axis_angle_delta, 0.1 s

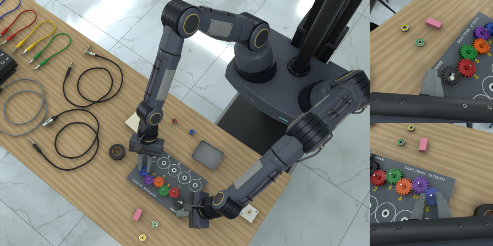R 634 -248 44, 53 23 -81, 39 -92 0, 19. L 691 -52 34, 34 -51 -79, -83 -56 0, 0. Base. Camera 876 71 1338, -33 -21 -92, -57 82 1

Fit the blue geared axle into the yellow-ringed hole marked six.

right position: 0.0 0.0 0.0
left position: 0.0 0.0 -0.4; rotation: 0.64 0.77 -0.01 0.3; gripper: 0.0
base: 0.0 0.0 0.0
